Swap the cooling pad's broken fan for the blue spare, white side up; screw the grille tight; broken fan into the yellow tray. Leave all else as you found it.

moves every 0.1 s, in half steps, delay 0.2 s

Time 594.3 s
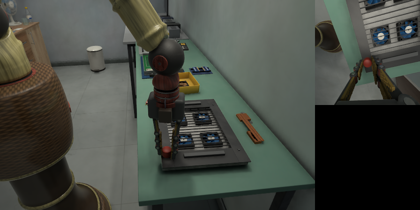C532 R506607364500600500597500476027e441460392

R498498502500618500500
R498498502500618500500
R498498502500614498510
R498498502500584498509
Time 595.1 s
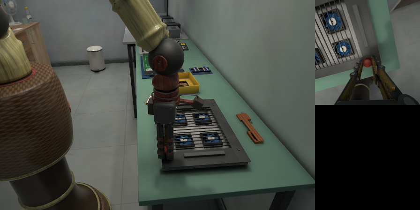C532 R506607365500600500480500402027e441460392

R496494500500404500500
R496494501500384500500
R498496502500380500500
R498498502500380500500
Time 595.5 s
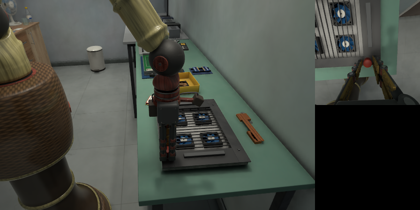C532 R506607365500600500516500401036e441460392

R498496500500382500500
R496496500500382500500
R496496500500380500500
R498496502500380500500
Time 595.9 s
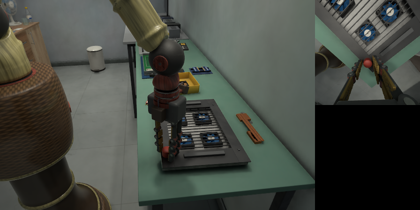C532 R506607365500600500587500451036e441460392

R498496502500382500500
R498496500500382500500
R498496500500380500500
R498496500500380500500
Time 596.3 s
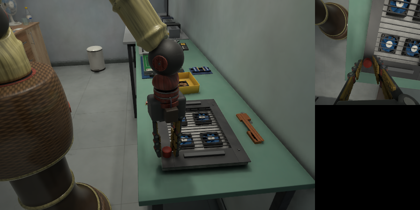C532 R506607365500600500593500538036e441460392

R498496502500382500500
R498496502500382500500
R498496502500380500500
R496496500500380500500
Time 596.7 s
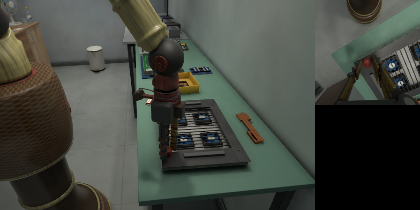C532 R506607365500600500528500596036e441460391

R496496500500382500500
R498498502498382500500
R498498502498380500500
R496496501500380500500
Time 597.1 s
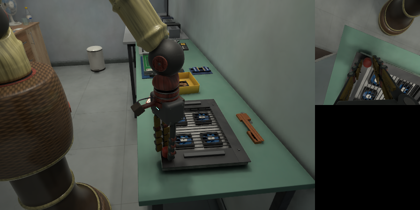C532 R506607365500600501442499582036e441460391

R496496500500382500500
R498496500500382500500
R498496502500380500500
R498496502500380500500
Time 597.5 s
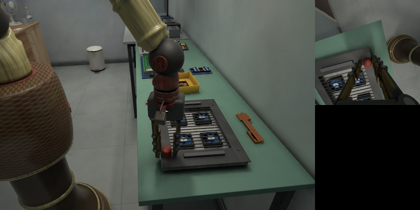C532 R506607365500600500400500506036e441460391

R498496502500388500487
R498496502500420500500
R496496500500456500500
R496496500500482500500
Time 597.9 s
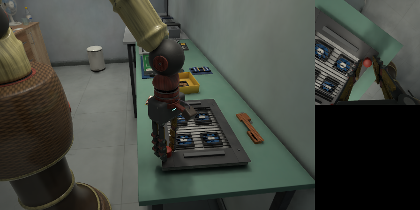C532 R506607365500600500432500426036e441460392

hold
hold
hold
hold
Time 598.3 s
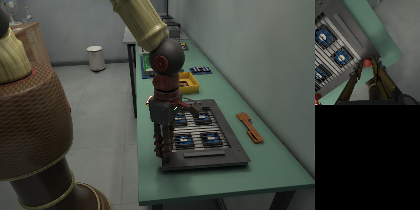C532 R506607365500600500449500414028e441460392

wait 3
R496496500
hold
hold
R496496500500548500500
R496496500500600500500
R496496500500618500500
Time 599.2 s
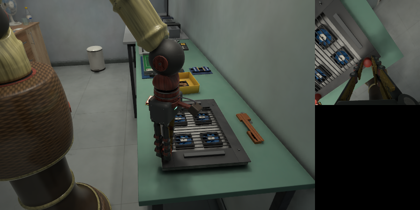C532 R506607365500600500448500414027e441460391

R496496500500620500500
R496496500500620500500
R496496500498620500500
R494496499498620500500
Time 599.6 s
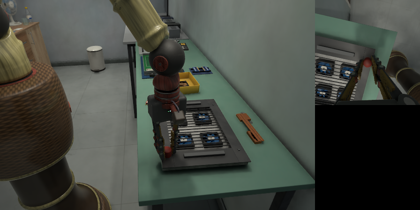C532 R506607365500600500402500478027e441460391

R494496499500622500500
R494496499500622500500
R494496501500620500500
R494496501500620500500
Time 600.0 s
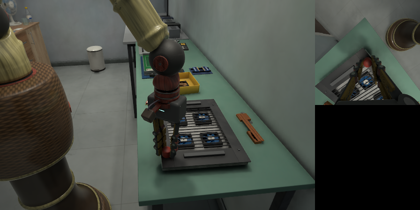C532 R506607365500600500422500563027e441460391

R494496501500620500500
R494496501500620500500
R494496501500622500500
R494496501500622500500
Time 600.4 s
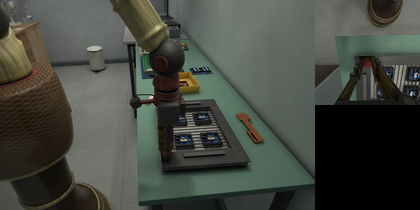C532 R506607364500600500500500600027e441460391

R496496501500620500500
R496496501500620500500
R496496501500620500500
R496496501500620500500
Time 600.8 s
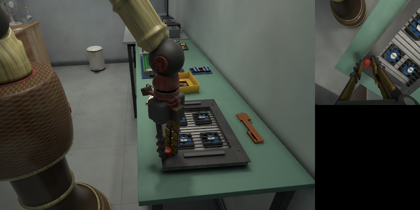C532 R506607364500600500579500561027e441460391

R496496501500620500500
R496496501500618500500
R498496502500618500500
R498496502500620500500
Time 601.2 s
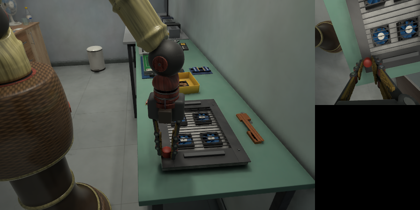C532 R506607364500600500597500476027e441460391

R498496502500620500500
R498496502500620500500
R498496502498612500510
R498496500498582500509
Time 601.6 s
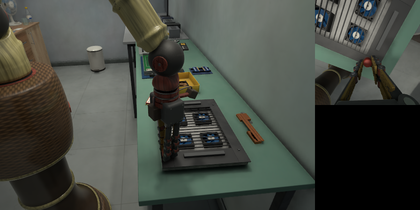C532 R505607364500600500541500409027e441460391

R496496500500548500500
R496496500500520500500
R496496500500494500500
R498496502500448498500
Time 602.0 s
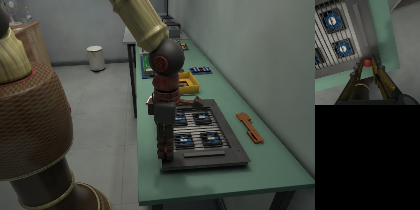C532 R506607365500600500480500402027e441460391

R498496502500404500500
R498496502498384500500
R498496500500380500500
R496496500500380500500
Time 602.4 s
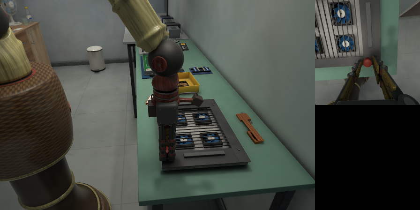C532 R505607365500600500515500401036e441460391

R498496500500382500500
R498496502500382500500
R498496502500380500500
R498496500500380500500
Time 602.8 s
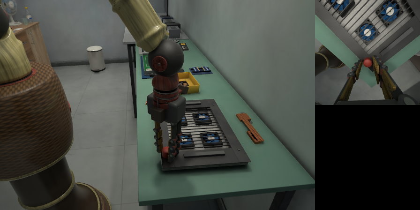C532 R505607364500600500587500451036e441460391

R496496500500382500500
R496496500500382500500
R498496502500380500500
R498496502500380500500
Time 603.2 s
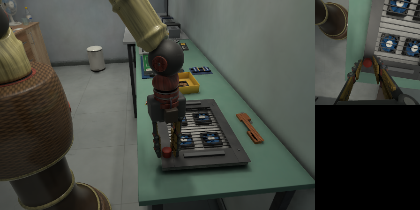C532 R505607364500600500593500537036e441460391

R498496502500382500500
R498496500500382500500
R498496500500380500500
R496496501500380500500
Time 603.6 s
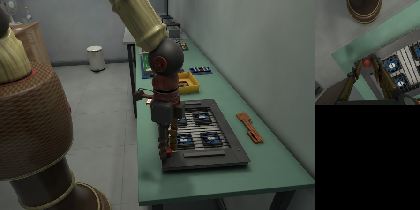C532 R505607365500600500528500596036e441460391

R496498501498382500500
R498498502498382500500
R498496502500380500500
R498494500500380500500
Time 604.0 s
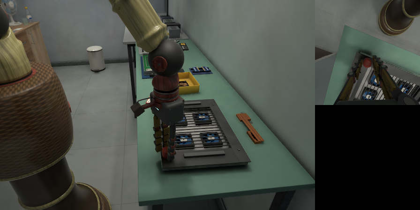C532 R505607364500600500442500582036e441460391

R498496500500382500500
R498496502500382500500
R496496501500380500500
R496496500500380500500
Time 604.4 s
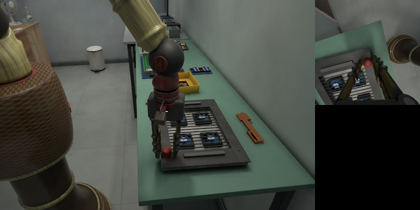C532 R506607364500600500400500506036e441460391

R498496500500388500487
R498496502500420500500
R498498502500456500500
R496498501500482500500
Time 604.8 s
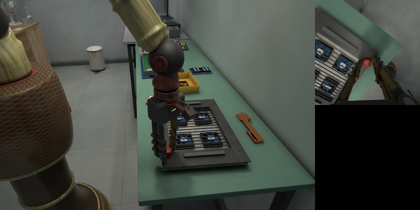C532 R506607364500600500432500426036e441460391

hold
hold
hold
hold
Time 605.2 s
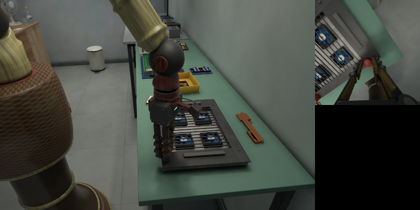C532 R505607365499600500449500414028e441460391

hold
R498496500500550498500
R498496500500600498500
R498496500500616500500
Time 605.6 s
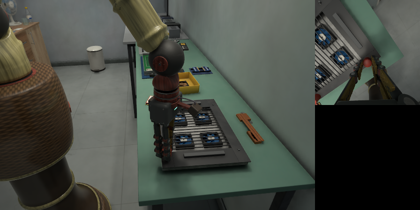C532 R505607365499600500445500417027e441460391

R498496500500618500500
R496496500500620498500
R496496500500620498500
R496496500500618500500
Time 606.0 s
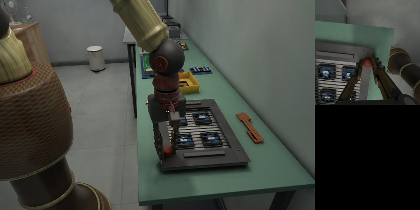C532 R506607365500600500401500489027e441460391

R496496500500618500500
R494496499500620500500
R494496499500620500500
R494496499500620500500
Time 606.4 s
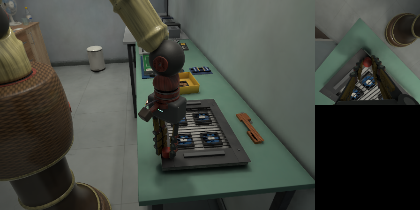C532 R506607365500600500430500571027e441460391

R494496499500620500500
R494496501500618500500
R494496501500618500500
R494496501500620500500
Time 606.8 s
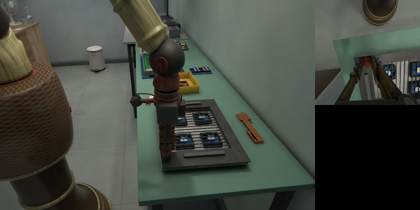C532 R506607364500600500513500599027e441460391

R494496501500620500500
R494496501500620500500
R496496503500618500500
R496496503500618500500
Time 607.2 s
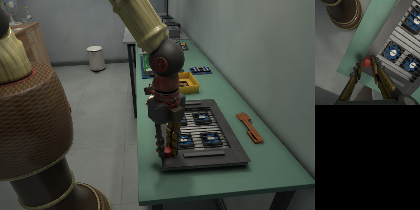C532 R506607364500600500586500552027e441460391

R496496503500620500500
R496496503500620500500
R498496504500618500500
R498496502500618500500
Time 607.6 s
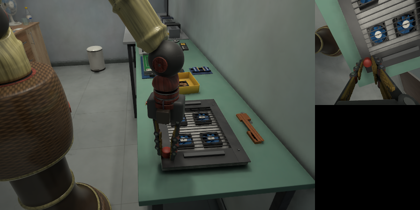C532 R505607364500600500594500465027e441460391

R498496502500620500500
R498496502500620500500
R498496502500614500510
R498496502500582500508
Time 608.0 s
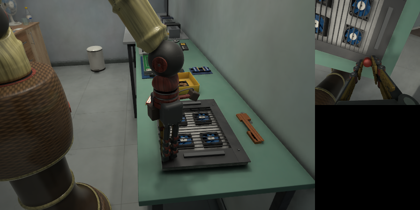C532 R505607364500600500531500405027e441460391

R498496502500548500500
hold
R498496500500494500500
R498496500500448500500
